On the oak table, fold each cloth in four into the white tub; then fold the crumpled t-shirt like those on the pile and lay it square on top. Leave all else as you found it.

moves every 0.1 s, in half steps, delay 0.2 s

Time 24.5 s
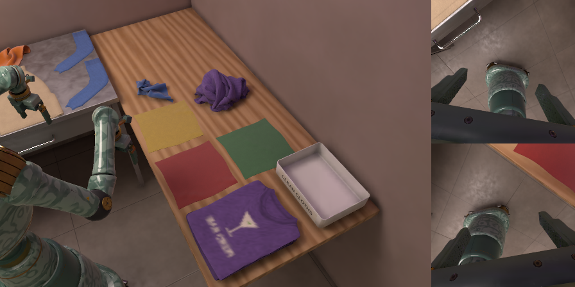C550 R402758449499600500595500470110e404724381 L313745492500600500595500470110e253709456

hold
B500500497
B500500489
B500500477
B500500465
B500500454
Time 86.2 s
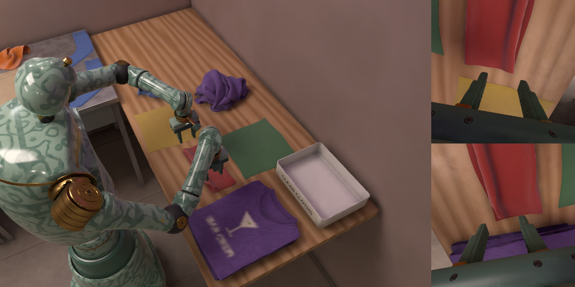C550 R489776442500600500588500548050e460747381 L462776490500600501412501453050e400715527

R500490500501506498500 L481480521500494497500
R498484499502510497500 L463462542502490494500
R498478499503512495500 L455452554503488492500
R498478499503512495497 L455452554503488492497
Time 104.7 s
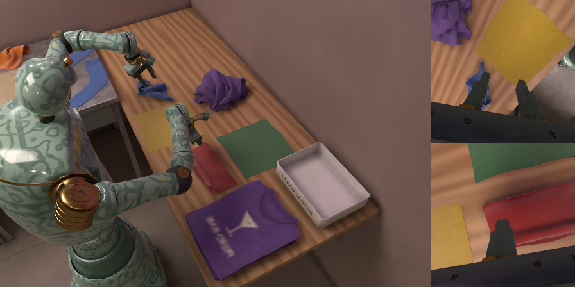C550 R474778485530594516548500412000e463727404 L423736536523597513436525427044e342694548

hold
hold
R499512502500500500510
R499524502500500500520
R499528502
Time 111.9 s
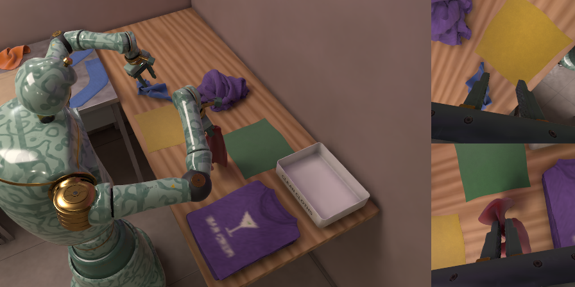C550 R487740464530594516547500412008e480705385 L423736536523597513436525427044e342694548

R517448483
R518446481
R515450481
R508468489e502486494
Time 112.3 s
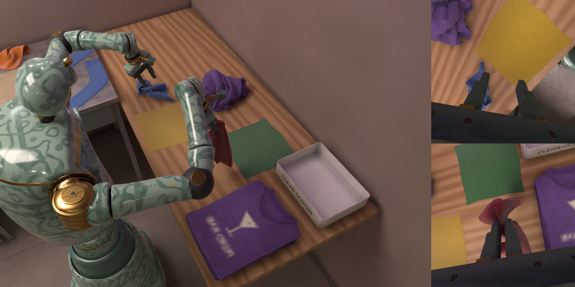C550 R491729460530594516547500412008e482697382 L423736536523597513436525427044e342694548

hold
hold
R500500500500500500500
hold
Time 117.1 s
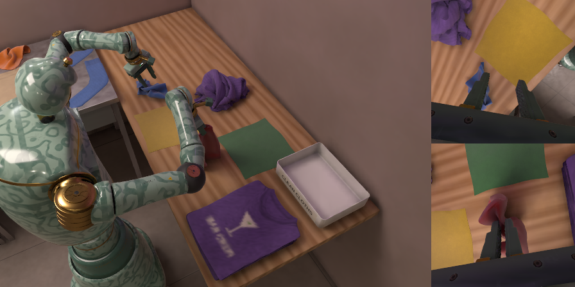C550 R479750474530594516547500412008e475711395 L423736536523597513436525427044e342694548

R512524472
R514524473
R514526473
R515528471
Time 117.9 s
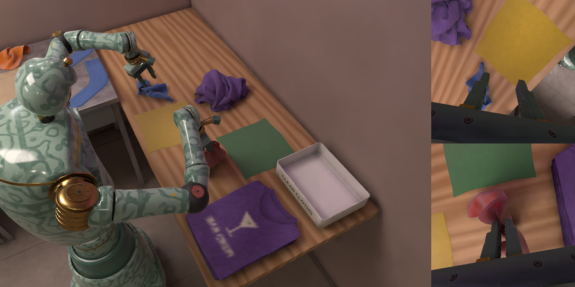C550 R486762462530594516547500412008e478719382 L423736536523597513436525427044e342694548

R513532470
R514530473
R510518482
hold
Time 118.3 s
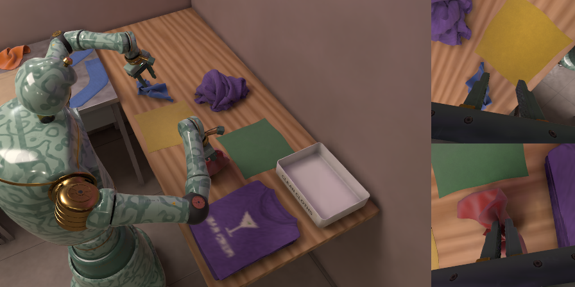C550 R489769456530594516547500412008e477723375 L423736536523597513436525427044e342694548

hold
hold
hold
hold
R492474497
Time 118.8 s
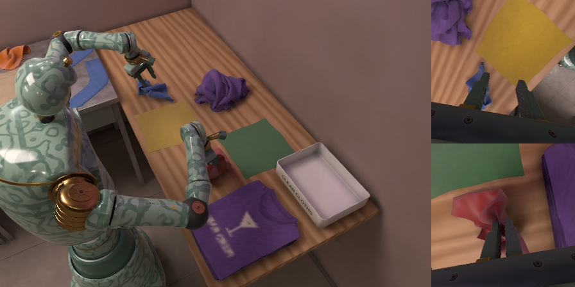C550 R490771454530594516547500412008e477724373 L423736536523597513436525427044e342694548

R486448495
R483436496
R483434496
R483434496
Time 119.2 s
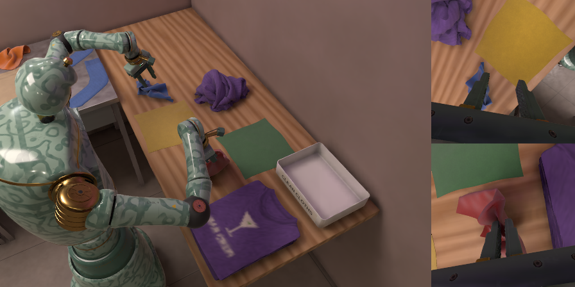C550 R488764454530594517547500412008e478722373 L423736536523597513436525427044e342694548

R485438494
R497440483
R511444471e510468478
R518446464
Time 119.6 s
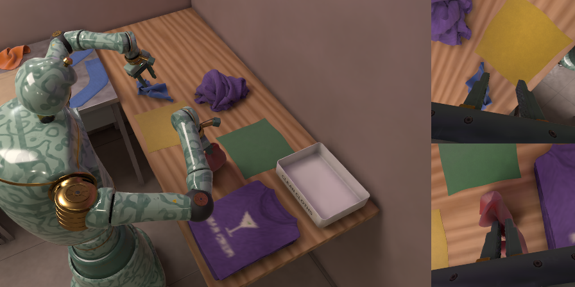C550 R485751452530594516547500412008e481713373 L423736536523597513436525427044e342694548

R517450465
R517448465
R516452467
R509482480
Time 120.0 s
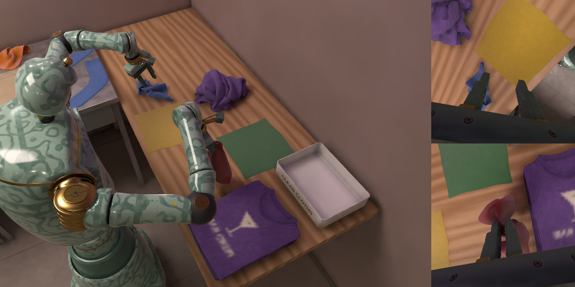C550 R489740445530594516547500412008e483706368 L424736536523597513436525427044e342694548

R503512495
R498528506
R496530509
R490528515
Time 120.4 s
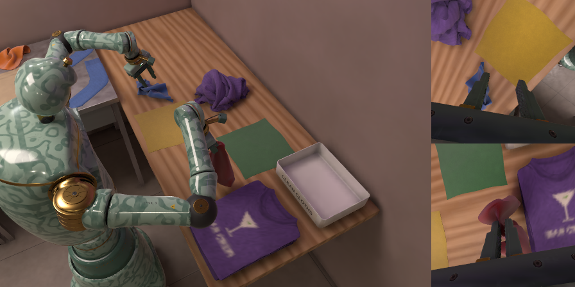C550 R491738442530594516547500412008e484703364 L423736536523597513436525427044e342694548

R486528524e494524525
R484526530e494524530
R483526532
R481526531
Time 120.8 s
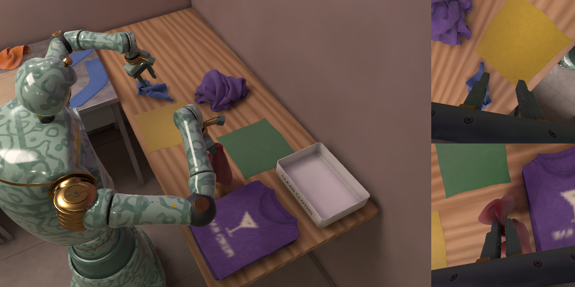C550 R489744446530594516547500412008e483707367 L423736536523597513436525427044e342694548

R481526531
R481528531
R484532530
R484532530
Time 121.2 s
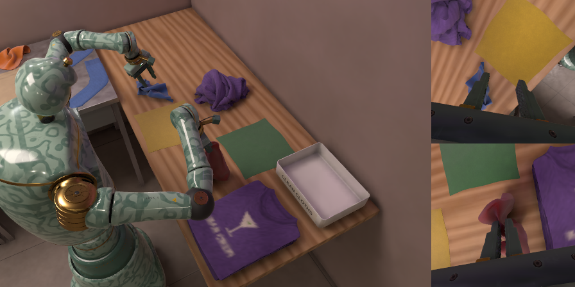C550 R485750453530594516547500412008e482711374 L423736536523597513436525427044e342694548

R483532532
R481532531
R482530529
R484530530
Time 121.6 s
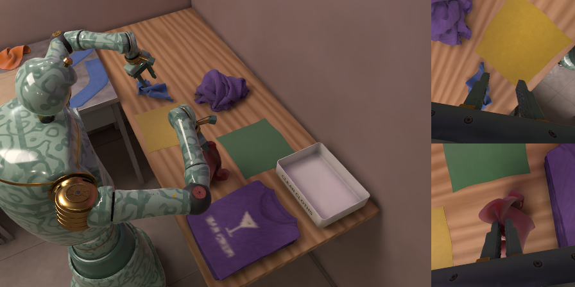C550 R482757460530594516547500412008e479715380 L423736536523597513436525427044e342694548

R483532532
R483534532
R481538531
R480540532
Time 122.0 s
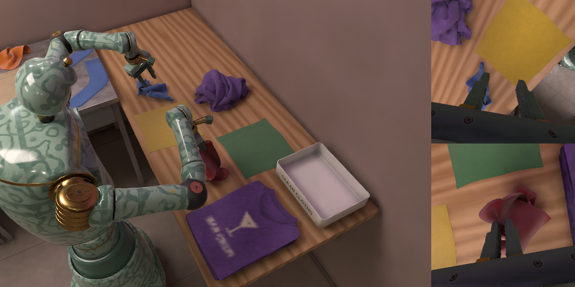C550 R478764466530594516547500412008e476719386 L423736536523597513436525427044e342694548

R481540533
R481540533
R481540533
R481540531
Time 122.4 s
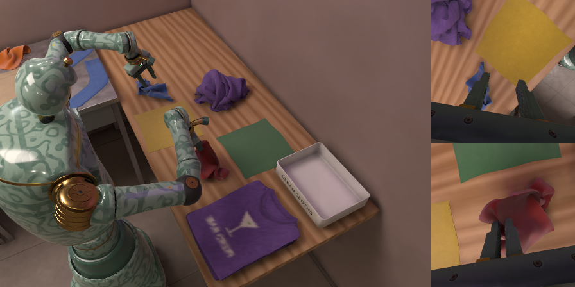C550 R474773473530594516547500412008e472724393 L423736536523597513436525427044e342694548

R483538532
R483536532
R482532529
R484530526
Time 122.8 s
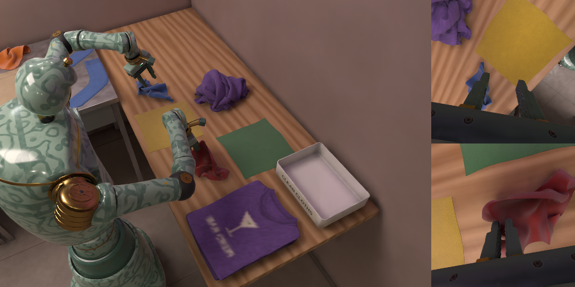C550 R470781480530594516547500412008e466727399 L423736536523597513436525427044e342694548

R484530526
R486530527
R484528526
R488524521
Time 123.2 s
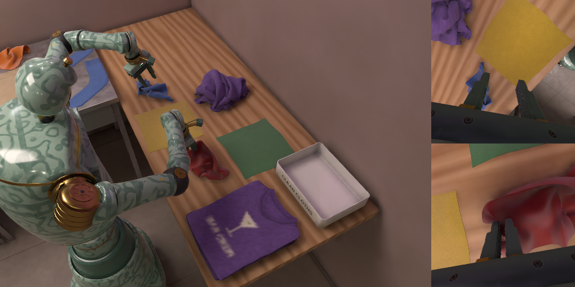C550 R467787486530594516547500412008e461730405 L423736536523597513436525427044e342694548

R491518513
R496514509
R494512508
R495508507
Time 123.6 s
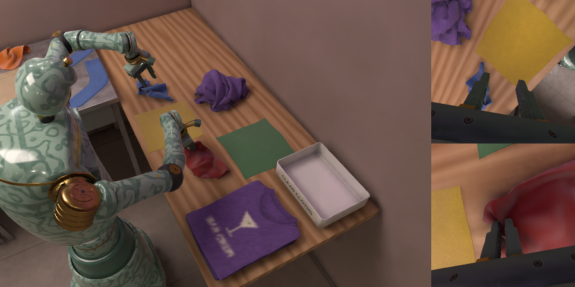C550 R465793490530594516547500412008e456731410 L423736536523597513436525427044e342694548

hold
hold
hold
hold
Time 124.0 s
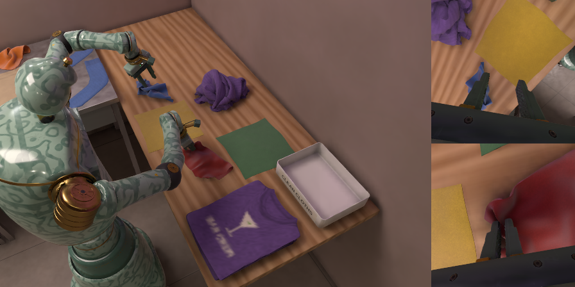C550 R464794491530594516547500412008e454731411 L423736536523597513436525427044e342694548

hold
R500502500
R499506502500500500510
R498506503
R498504503
R496500502
R496500502500500500512
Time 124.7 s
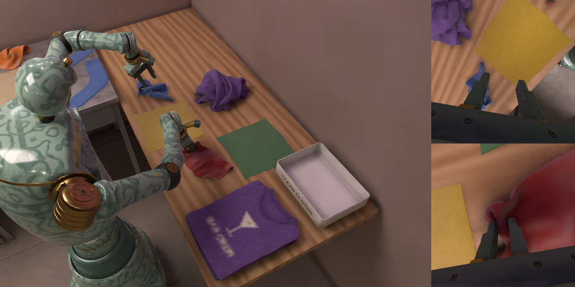C550 R464795492530594516547500412018e453732412 L423736536523597513436525427044e342694548

R498500503
R498500503500500500510
R498500503
R498498503500500500509
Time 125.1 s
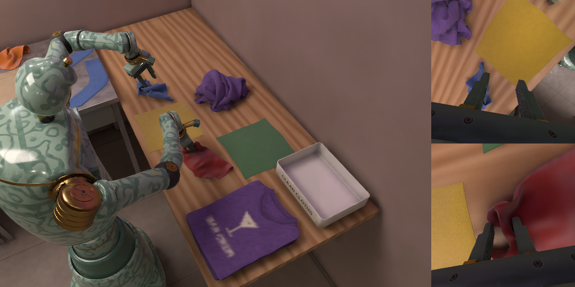C550 R464795493530594516547500412031e453731412 L423736536523597513436525427044e342694548

R498496503
R498496503500500500510
R498496503
R498494503
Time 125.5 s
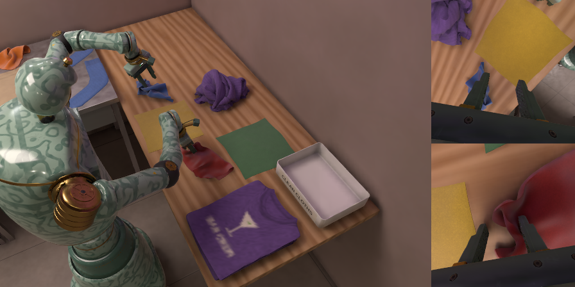C550 R463795493530594516547500412050e452731413 L423736536523597513436525427044e342694548

R500480500
R501464496
R502456494
R502458494
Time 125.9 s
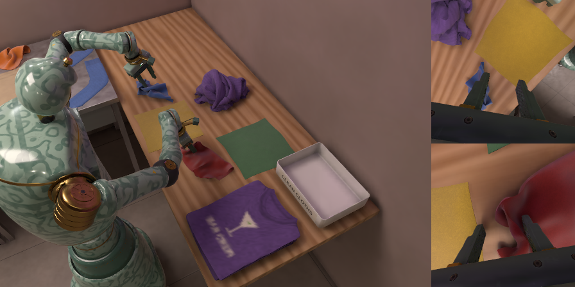C550 R463793494530594516547500412060e452730414 L423736536523597513436525427044e342694548

R503458495
R503456492499498502496
R511452474495492507500
R519450455490486510497
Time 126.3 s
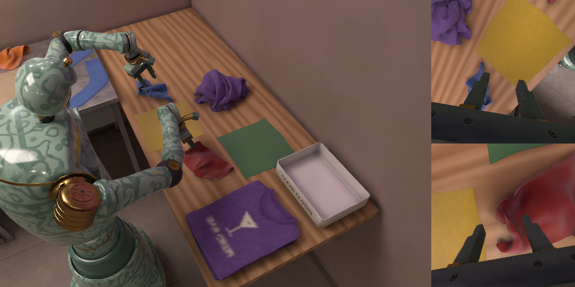C550 R464784493530594516547500412060e456728412 L423736536523597513436525427044e342694548

R525450444488482514500
R525448444487482515495
R523448443486482517500
R525448444486482517497
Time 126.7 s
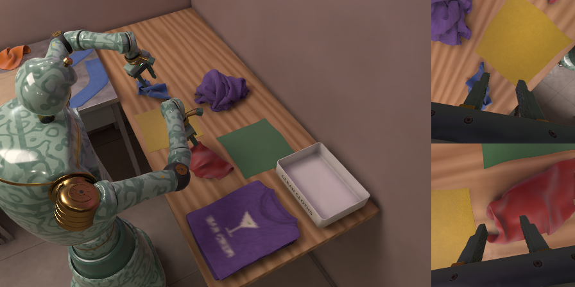C550 R466775487524596514554499416052e463725406 L423736536523597513436525427044e342694548

R526448442487482515500
R524448441489482516496
R524448441486480517500
R523450446487482515500
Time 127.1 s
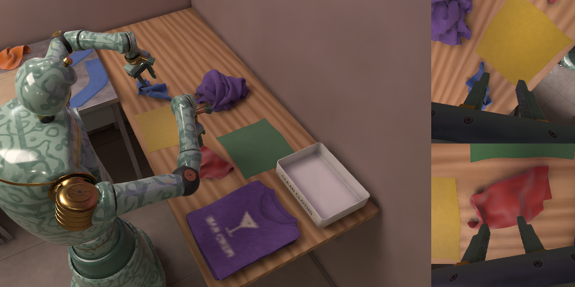C550 R472763473510599507566499425044e471719398 L423736536523597513436525427044e342694548

R514468466491490509500
R505488486497496505500
R500498497
hold
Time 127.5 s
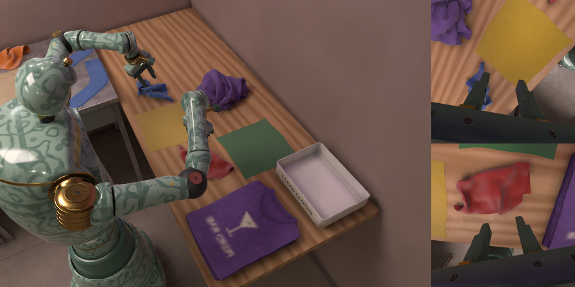C550 R477754463501600501574500433040e477712391 L424736536523597513436525427044e342694548

R501500496500498500500 L502502497
R505500479500486500500 L512518479498504503500
R509500462498474499500 L523536460497510508503
R513500453498468499500 L528546449498514510500
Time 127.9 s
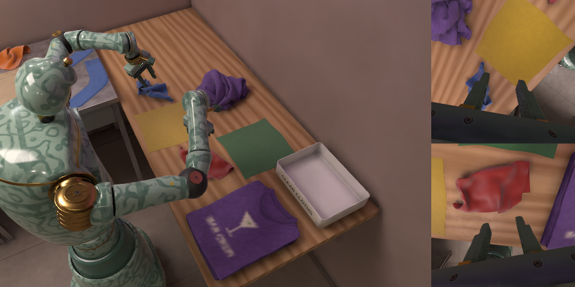C550 R477753463500600500575500434040e477712391 L424736536523597513436525427044e342694548

R514500452500466500500 L528546449498514510500
R513500453499466502500 L527546451496514509500
R513498453499466502500 L528546449496514509500
R513498453500466500500 L527546448496514509500
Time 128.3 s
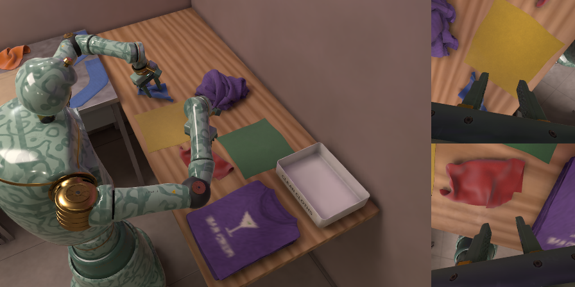C550 R480754454500600500587500451040e479714383 L429745527517598509429519433047e353697548

R512500452500466500500 L528546449497514508500
R512500452498466499500e500514461 L527546451497512508500
R513500453498468499500 L527546451496512509503
R512500455497468500500 L527546451498514510500
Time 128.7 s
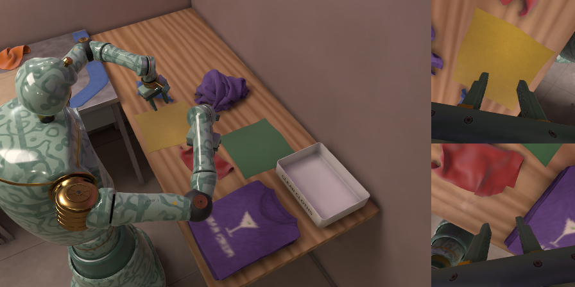C550 R482754444500600501597500475040e480716373 L435755516511599505421512440047e365702547

R513500453499466502500 L527546451499514509500
R513500453500466500500 L527544451497514508500
R511500454500466500500 L527544451497512508500
R505500457498468499500 L523542457
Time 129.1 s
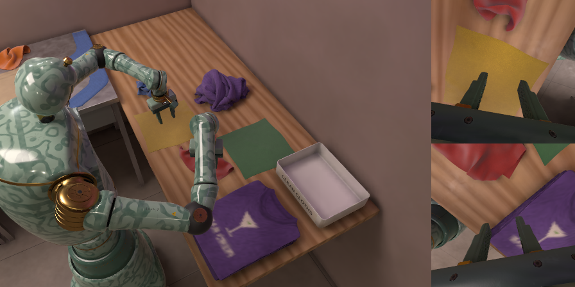C550 R485754434500600500600500499040e480718365 L441765506504600502415504448050e377708542

R503498461498468499500e501496464 L519540467499502502500
R501498464498470499500 L515538471
R500498466499470502500 L514538473
R501500464499468502500 L515538471
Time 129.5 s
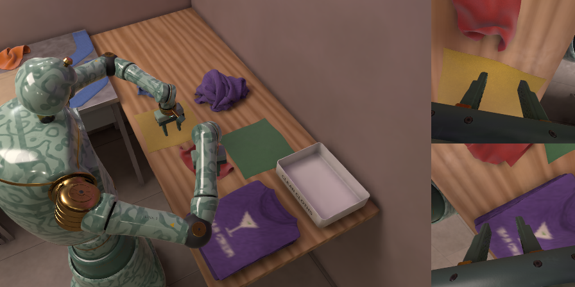C550 R487754426500600500598500521040e480719356 L446773498500600501412500452050e387714537

R501500467500470500500 L514536473
R499500480500482500500 L510520482
hold
L500500500
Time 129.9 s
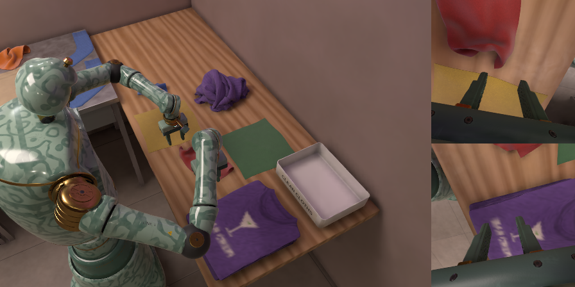C550 R487754418500600500589500545040e479720350 L449783491499600500412499452050e391719532

hold
L500502500501500498497
L502510501
L504522505
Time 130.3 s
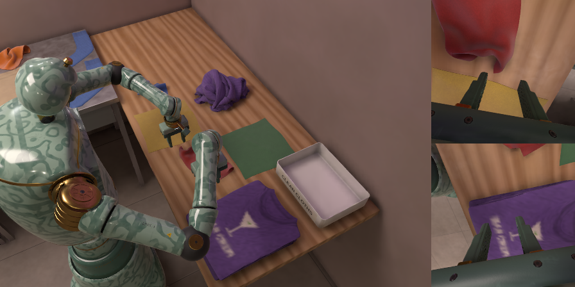C550 R487754417500600500588500547040e478720349 L450784490499600500412500452050e392720532

L507528505500500500497
L505528503
L503526502
R498498499 L502526501
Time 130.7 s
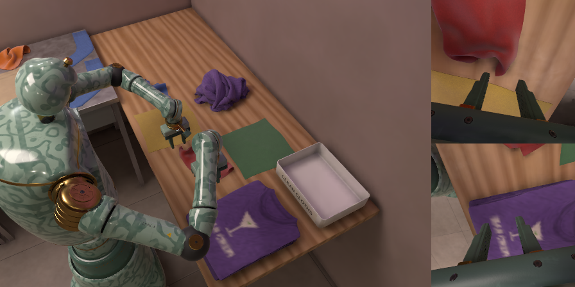C550 R487754417500600500588500547040e479720349 L451788491500600501412500452044e392722531

L499526502
L499524502
L498514499
hold
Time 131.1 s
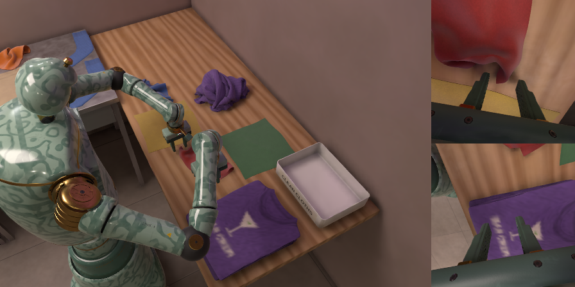C550 R487753417500600500588500547040e479720349 L451794491500600501412500452044e391725529

hold
hold
L500500500
hold
L500500500500502500486
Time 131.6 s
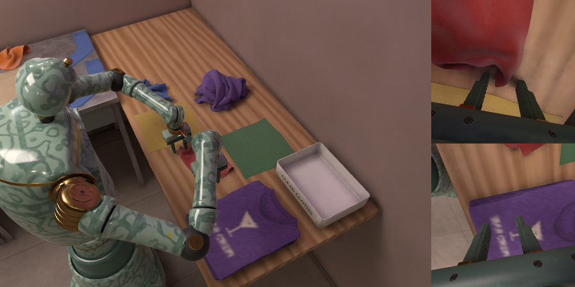C550 R487753417500600500588500547040e479720349 L451796491500600501412500452044e391726529

L498498499
L498498499
hold
L500500500500498500485
hold
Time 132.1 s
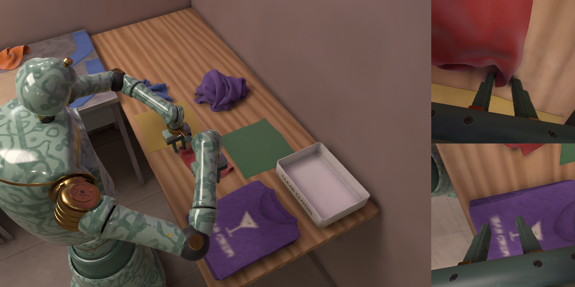C550 R487754417500600500588500547040e479720349 L451796491500600501412500453030e391726529

hold
L498498499500502500493
L498498499500502500493
L499500502500500500495
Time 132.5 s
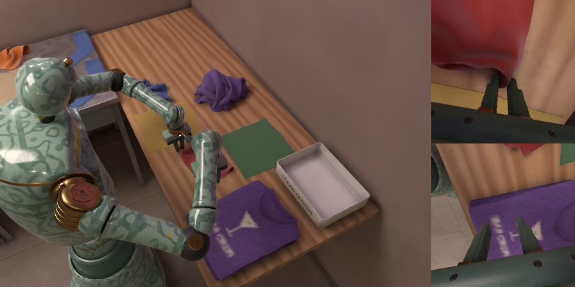C550 R487754417500600500588500547040e479720349 L451796491500600501412500452015e391726529

hold
L500498500
hold
hold
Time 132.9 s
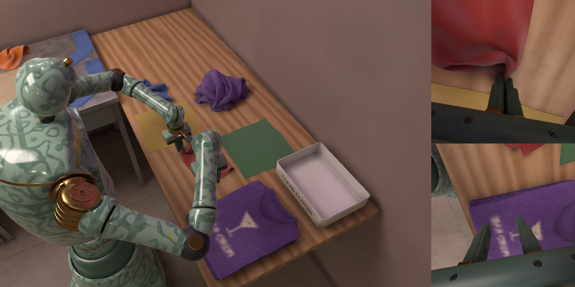C550 R487754417500600500588500547040e479720349 L451796491500600501412500453002e391726529

hold
L495468497
L491436496
L488422496
L489422495
L491422496
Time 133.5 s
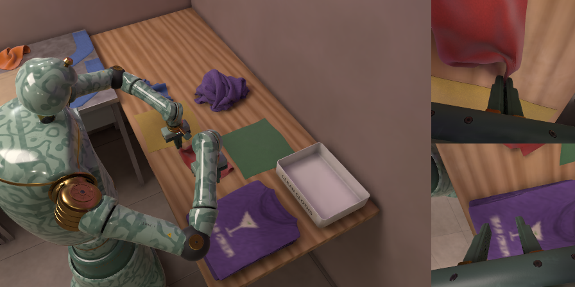C550 R487754417500600500588500547040e479720349 L451789491500600501412501453002e391723531

L491422496
L497424490502500497500
L503426485505500493500
L507428483504500491500
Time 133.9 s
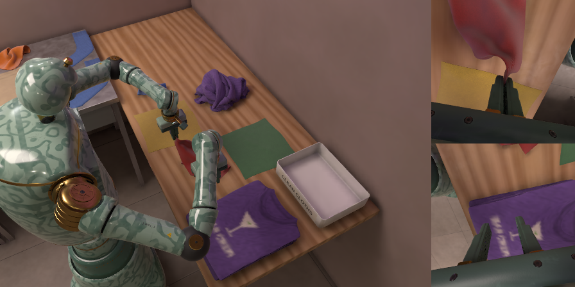C550 R487754417500600500588500547040e479720349 L449773490500600501412501453002e392713534

L507430483504500491500
L507428483505500489500
L508428486507500490500
L509430484507500490500
